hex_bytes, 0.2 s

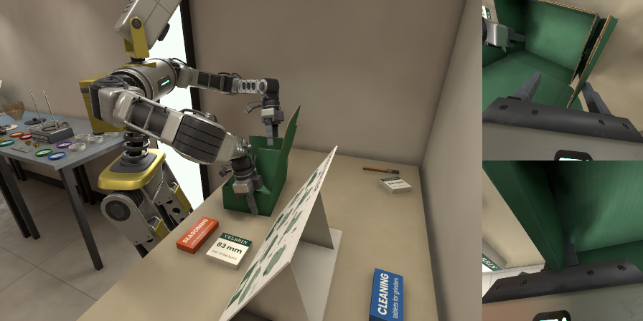R 22 528 734, 23 97 -8, 35 0 94, 9. L 102 394 957, 4 91 -42, 31 39 87, 80. Base. Camera 548, -2 43 90, 100 4 0

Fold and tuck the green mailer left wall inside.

800800800800800800EEA8126DF86179B7FC813455800800800
